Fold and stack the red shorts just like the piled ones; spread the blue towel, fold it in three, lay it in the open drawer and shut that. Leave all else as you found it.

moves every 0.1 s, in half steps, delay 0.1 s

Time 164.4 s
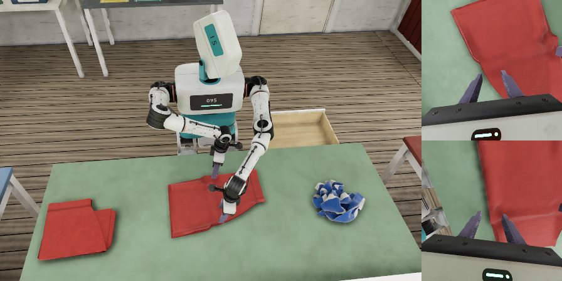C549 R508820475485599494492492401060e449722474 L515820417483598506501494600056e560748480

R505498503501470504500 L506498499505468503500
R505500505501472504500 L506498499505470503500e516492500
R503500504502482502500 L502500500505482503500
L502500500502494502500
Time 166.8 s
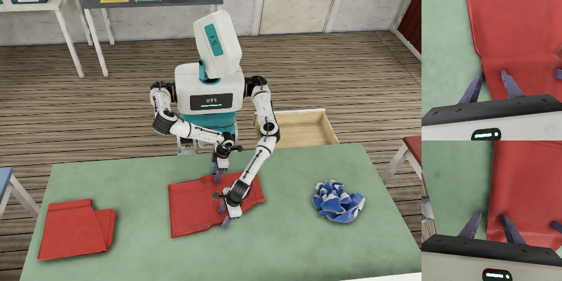C549 R509831475483598491513494401060e455728472 L516831417478598502477493597056e568752480

R500504498
R499504494498500500493 L500502502500498500495
R499504494 L499502504
R499504494500500500495 L498502502500500500496
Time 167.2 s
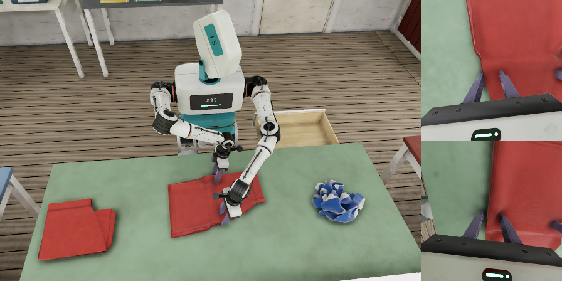C549 R509831474483598490513493401048e455728472 L516831418478598502476493597044e569752481

L499502504502502500500
R499504494498500500496 L499502504502500500496
R501504494 L499502504502500500500
R499504494498500500496 L498502502502500500495
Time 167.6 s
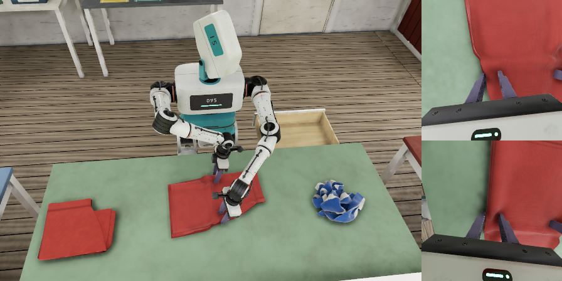C549 R509831473483598489513492401039e455728472 L516830419478598503477492597037e568752480

R501504492 L499504504502500502500
R499504494498500500495 L499502504502500502496
R499504494 L499502504
R499504494498500500495 L499504504502500500495
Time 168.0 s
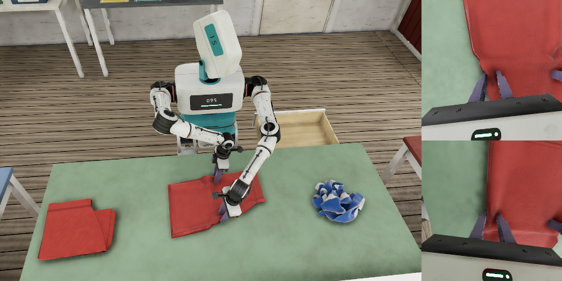C549 R509831472484598488513490401031e455728472 L516830420477597504477490597028e568752480

R501504492496500499500 L499502504504500501500
R499504494496500499495 L501504504504500501496
R501504494496500501500 L499504504504500501500
R499504494496500501495 L499504506504500501495
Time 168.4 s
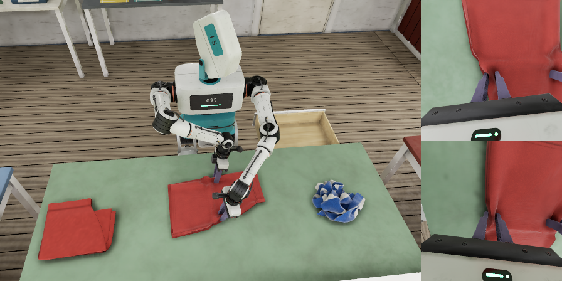C549 R509831471484598485513487402022e456727473 L515830421477597507477488596021e567753480

R501504492496500499500 L499504506506500501500
R499504492496500499495 L499504506506500501495
R499504492494500501500 L499504506
R499504494494500501496 L499504504504500499496
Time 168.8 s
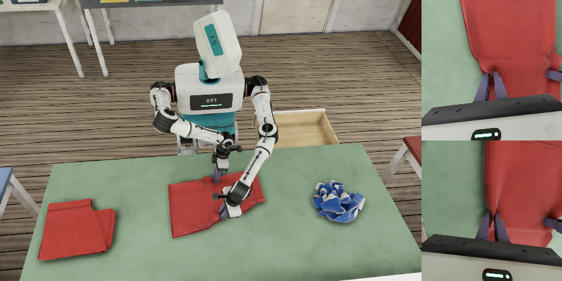C549 R510830470485597482513484402014e456726473 L515830422476597510477484596013e567753480

R501504494 L499502504
R499504494500500500496 L499502504502500500496
R499504492 L499502504
R499504494 L501502504
